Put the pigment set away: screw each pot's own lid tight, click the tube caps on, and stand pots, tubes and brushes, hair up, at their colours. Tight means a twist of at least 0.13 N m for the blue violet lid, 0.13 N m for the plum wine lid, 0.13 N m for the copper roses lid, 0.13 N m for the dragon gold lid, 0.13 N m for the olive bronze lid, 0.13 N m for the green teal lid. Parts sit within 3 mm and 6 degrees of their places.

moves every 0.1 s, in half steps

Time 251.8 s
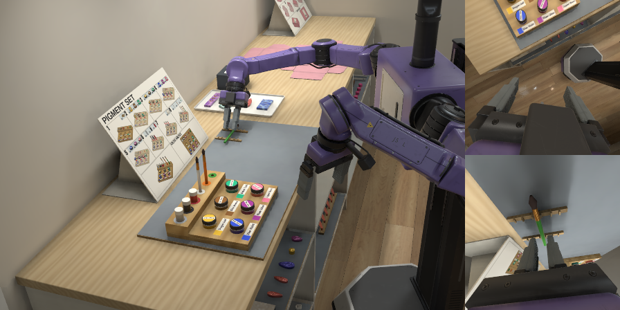C529 R489710669481583447594500466021e580662721 L542665500486597522584500554094e622650466

R500534500
R500530500
R500524500500500500500
hold
hold
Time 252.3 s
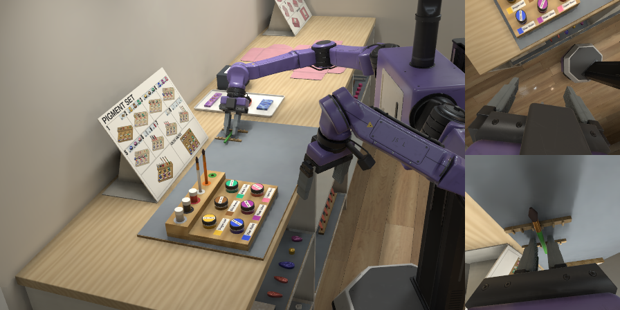C529 R489715669480583447594500465021e580664721 L542665500486597522584500553094e622650466

hold
R500500500500500500493
hold
R500500500500500500495
hold
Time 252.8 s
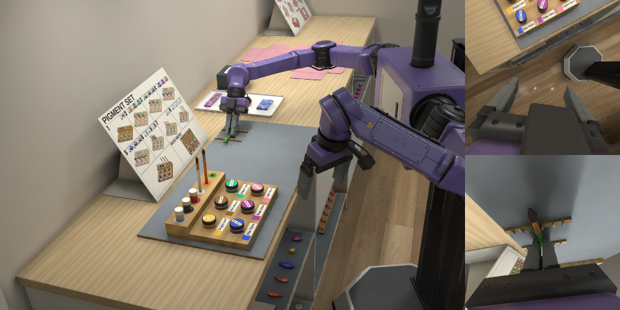C529 R489716669480583447594500465008e580664721 L542665500486597522584500554094e622650466

R500500500500500500497
hold
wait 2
R498480500507482521500
R496458499516464542500
R494428487525450559500e521486517
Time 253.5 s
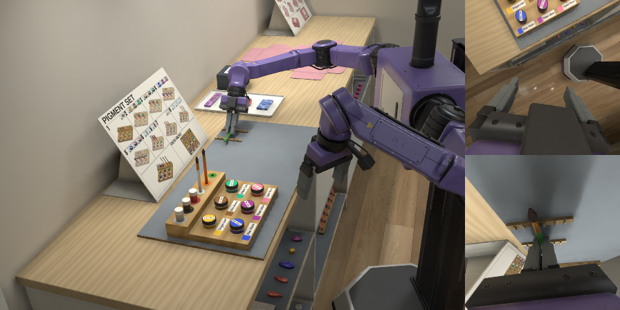C529 R488713669477582448596509473007e581663722 L542665500486597522584500554094e622650466

R491406469530446564500
R489396439532444564500
R487398413536444564500
R486414389540444563500
R485428373542446563500
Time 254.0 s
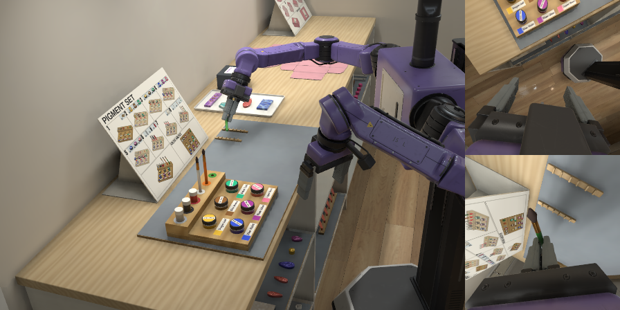C529 R486695657460580455585551516007e581659722 L542665500486597522584500554094e622650466

R486444363545446562500
R485456359547448560500
R485468355551448557500
R483474353553450557500e428484426
R483482353557450556500
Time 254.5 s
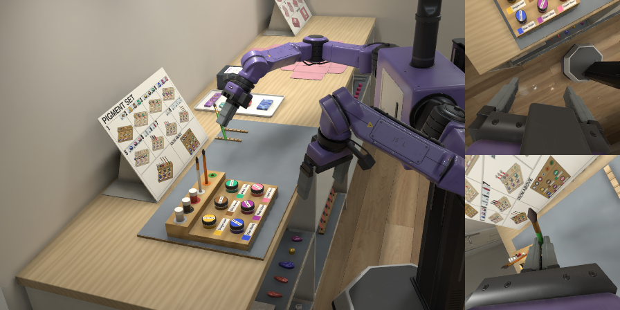C529 R483687632445575463551565557007e568655712 L542665500486597522584500554094e621650466

R483490353558452554500
R481498353562454552500
R479504356564456551500
R478508366566458549500
R479512384567460547500
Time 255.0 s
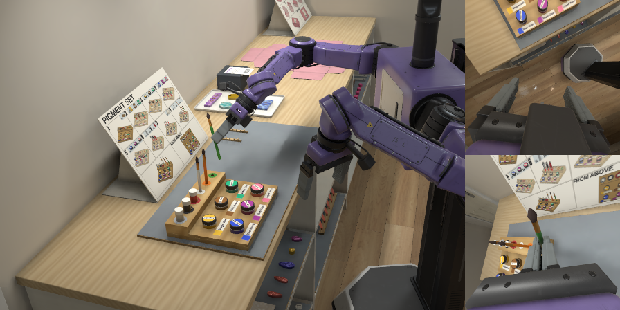C529 R478686603431567472506543590007e554649690 L542665500486597522584500554094e621650466

R481514414567464543500
R485512442560468536500
R489508469542478524500
R494504487
R497502496509496507500
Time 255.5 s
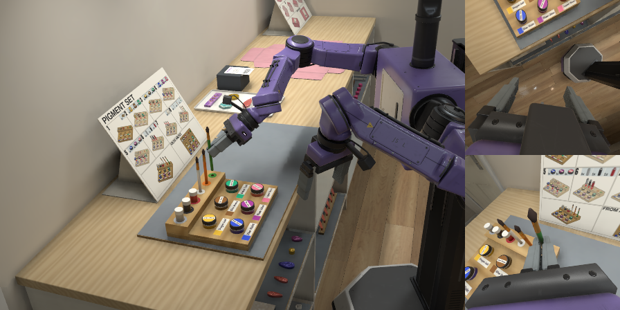C529 R475688588420557481478502598007e551644676 L542665500486597522584500553094e621650466

hold
hold
hold
hold
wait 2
R502518500
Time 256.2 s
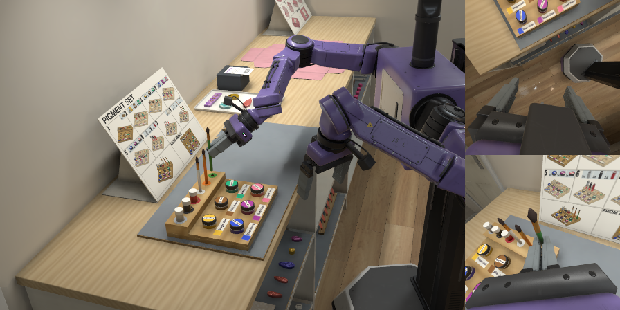C529 R475688588420556481477500597007e551644675 L542665500486597522584500554094e621650466

R502532500
R502538500
R500530502
hold
hold
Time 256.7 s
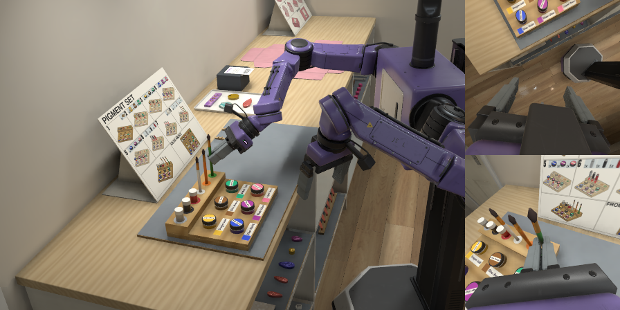C529 R475694588420557481478500597007e550647675 L542665500486597522584500554094e621650466

R502502500
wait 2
R500500500
hold
R500508500
R500522500
R500532500
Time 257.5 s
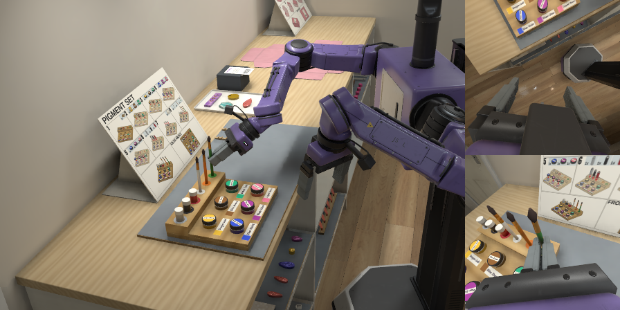C529 R475695588420556481477500597007e550647675 L542665500486597522584500554094e621650466

R500532500
R500524502
hold
R500506502500500500514
hold
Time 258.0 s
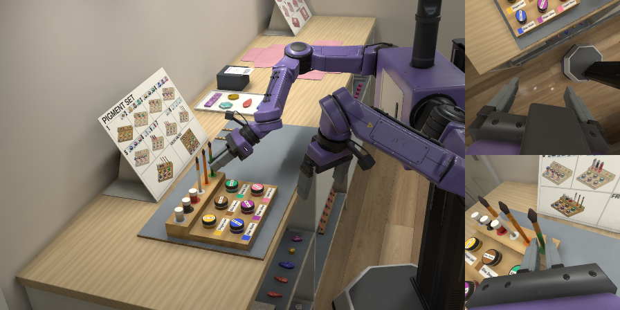C529 R475699588420556481477500597022e550650674 L542665500486597522584500554094e621650466

hold
R500500500
R508492501
R519478505
R532454510493504495500
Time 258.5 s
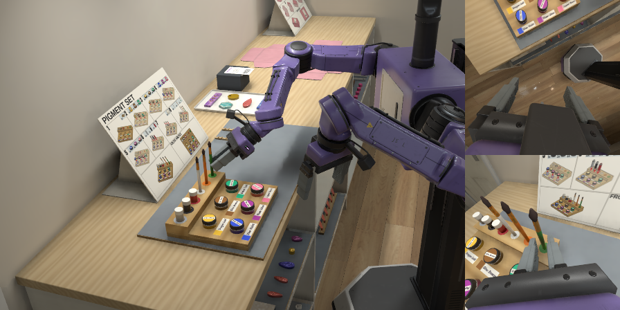C529 R477698589420557481478500597021e550649675 L542665500486597522584500554094e621650466

R541426516480512487500
R551404533467522479540
R561390558460528474540
R571392585457530470540e539474603
R578400606455530470533
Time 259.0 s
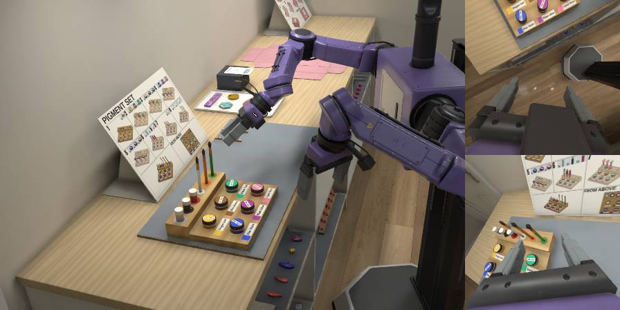C529 R488679598425563479494525597088e554642687 L542665500486597522584500553094e621650466

R585416623457532468500
R588430633457532468500
R591444638459534468500
R592454642461536467500
R592460646463536467500
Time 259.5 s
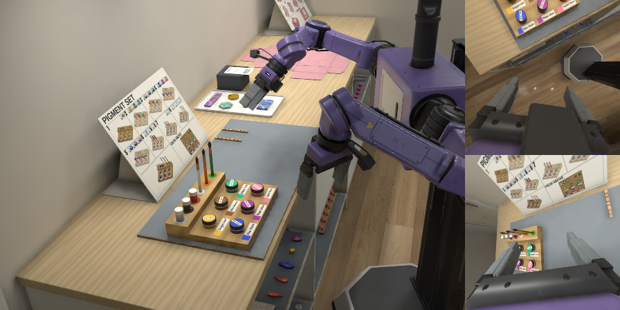C529 R505666624434571475523551583094e570642713 L542665500486597522584500553094e621650466

R592468648463538467500
R592472648465538465500
R593478650465538465500
R593482650467540464500
R593486650468540464500
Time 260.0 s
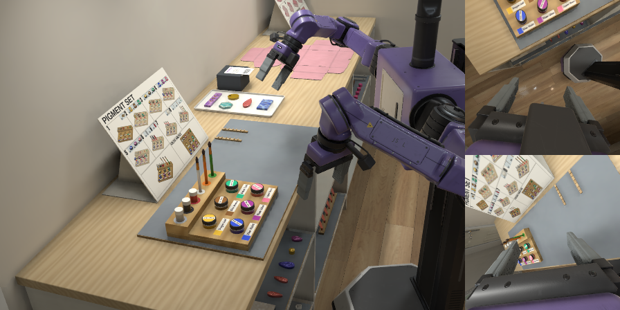C529 R524661654444578472554560559094e599646731 L542665500486597522584500553094e621650466

R593488650468540464500
R593492650470540464500
R593492652470542464500e649538507
R593496652472544464500e634532492
R593498652472544464500e627526483
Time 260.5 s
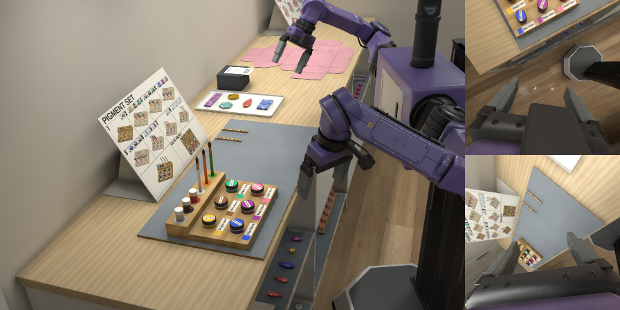C529 R542660684455584470580553527094e629654734 L542665500486597522585500553094e621650466

R593500652474544463500
R593502652476544463500
R593506652478546461500
R593508652478546461500
R593512654480546462500e569472474
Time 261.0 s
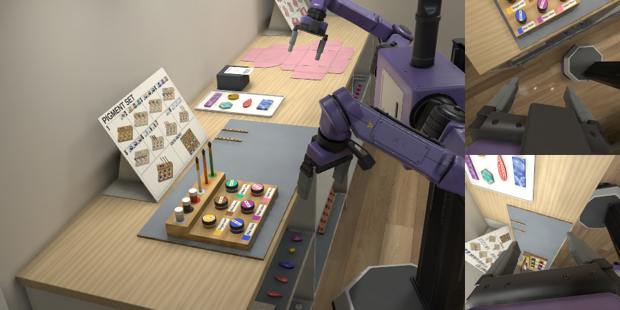C529 R560661713466588467594533493094e649657729 L542665500486597522584500553094e622650466

R588514643482546462500
R579516626484548462500
R565514600486548462500
R547512574486548462500
R531510548489540467500
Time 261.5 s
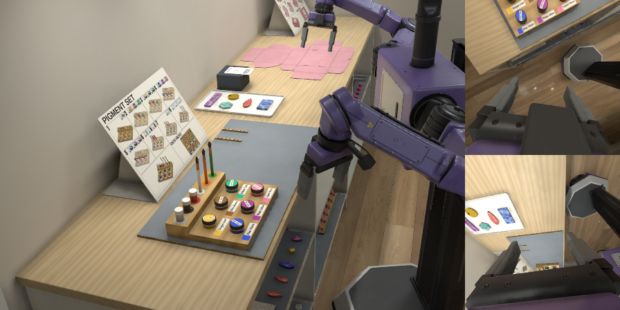C529 R574663733477591466593509463094e657650726 L542665500486597522584500554094e622650466

R518506526495526479500
R508504511
hold
hold
hold
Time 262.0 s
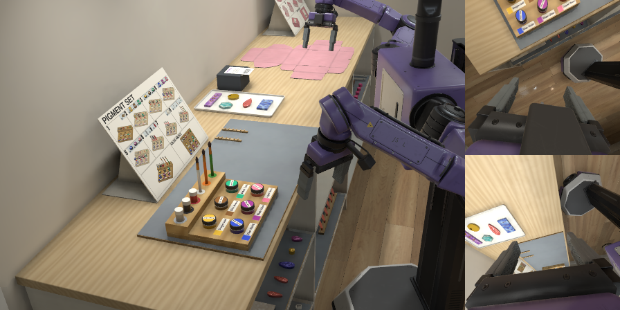C529 R576664737482592466588500453094e656647726 L542665500486597522584500554094e622650466

hold
hold
hold
hold
hold
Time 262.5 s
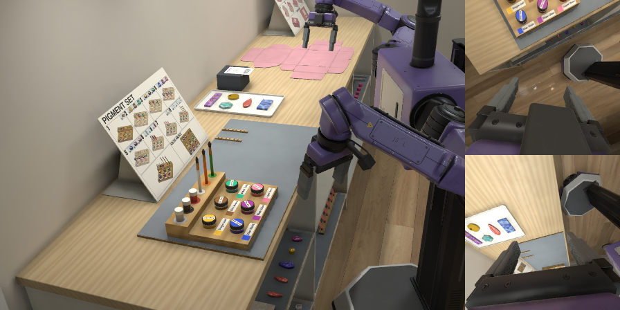C529 R576664737482592466588500453094e656647726 L542665500486597522584500553094e622650466

done
